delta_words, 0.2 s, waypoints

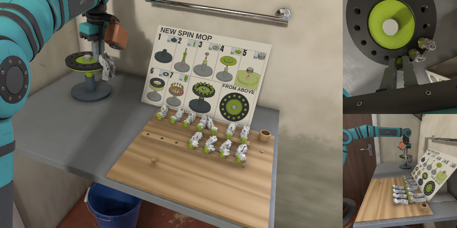R -236 370 893, -4 100 3, 58 0 82, 13. Camera 545, 4 56 83, 100 -7 0

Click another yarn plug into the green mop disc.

R left 1 down 8 tipaway 1 tipleft 1 close 12
